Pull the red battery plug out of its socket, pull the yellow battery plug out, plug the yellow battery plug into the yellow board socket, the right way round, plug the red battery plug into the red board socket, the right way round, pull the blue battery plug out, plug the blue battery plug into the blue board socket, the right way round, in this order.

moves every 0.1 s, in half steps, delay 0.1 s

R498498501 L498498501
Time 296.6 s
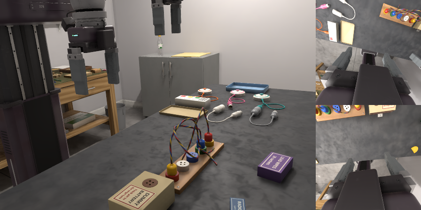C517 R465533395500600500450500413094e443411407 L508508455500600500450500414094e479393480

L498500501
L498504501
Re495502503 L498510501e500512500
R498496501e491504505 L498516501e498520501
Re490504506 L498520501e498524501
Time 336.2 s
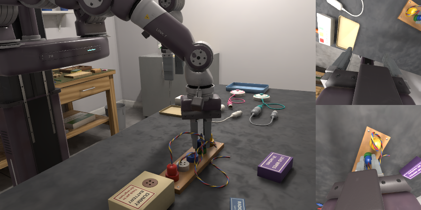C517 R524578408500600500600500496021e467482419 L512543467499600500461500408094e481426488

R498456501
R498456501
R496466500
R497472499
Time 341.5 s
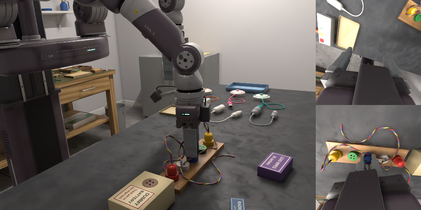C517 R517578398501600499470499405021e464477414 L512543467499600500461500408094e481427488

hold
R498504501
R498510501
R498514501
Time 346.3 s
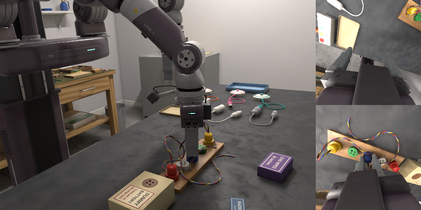C517 R517577397500600500495500400024e464477413 L512543467499600500461500408094e481426488

R497498499500500500500
hold
R497500499
R497504499
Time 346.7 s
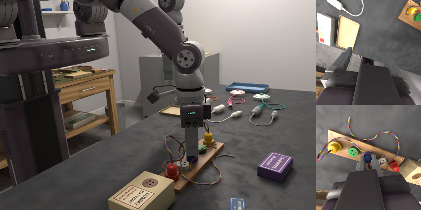C517 R517577398500600500495500400021e464477413 L512543467499600500461500408094e481426488

R497508499
R497514499
R497518499
R497518499
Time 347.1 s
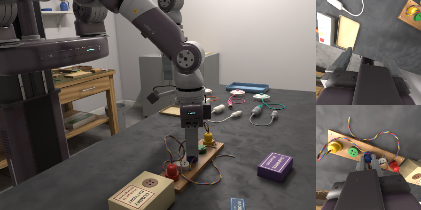C517 R517577398500600500495500400021e464477413 L511543468500600500461500408094e481427488

R497516499
R497508499
R497498499
R497496499
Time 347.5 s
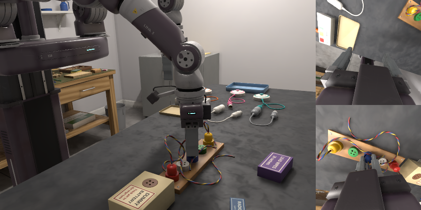C517 R517577398501600500495500400021e464477413 L512543467499600500461500408094e481427488

hold
hold
hold
R497496499500500500515
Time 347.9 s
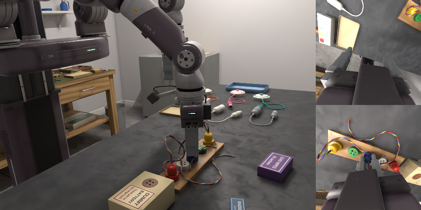C517 R517577398500600500495500400021e464477413 L512543467499600500461500408094e481426488

hold
hold
hold
hold
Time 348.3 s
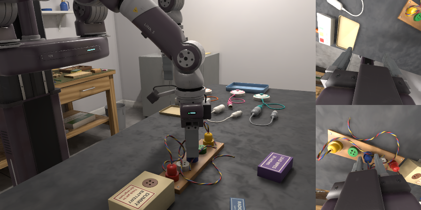C517 R517577398500600500495500400036e464477413 L512543467499600500461500408094e481426488

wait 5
R497474502
R498450501
R499426503
R498414501
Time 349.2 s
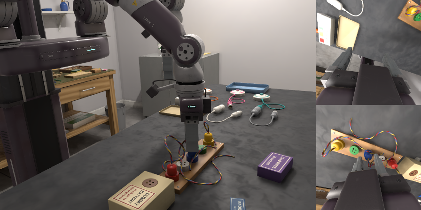C517 R517572398500600500495500400036e464472413 L512543467499600500461500408094e481426488

R498410501
R497414499500500500540
R498430501500500500540
R498450501499500503540
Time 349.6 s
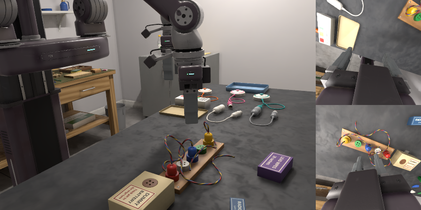C517 R517554398501600500495500400041e461458414 L512543467499600500461500408094e481426488

R498472501499500503523
hold
hold
hold
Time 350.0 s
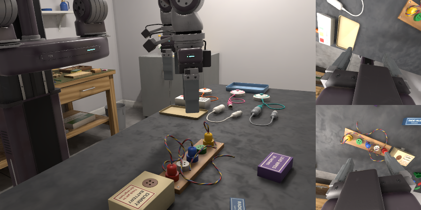C517 R517547398500600500495500400094e460454415 L512543467499600500461500408094e481426488

R497498499
hold
hold
hold
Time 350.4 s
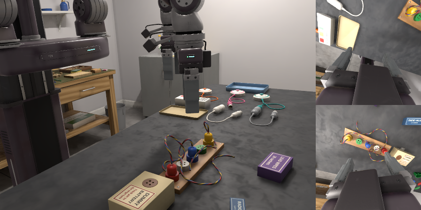C517 R517547398500600500495500400094e460454415 L512543467499600500461500408094e481426488

hold
hold
hold
hold
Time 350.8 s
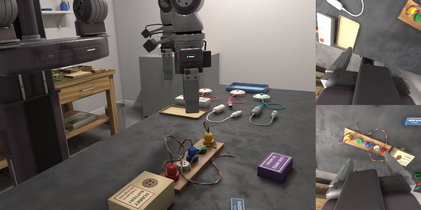C517 R517547398500600500495500400094e460454415 L512543467499600500461500408094e481426488

done
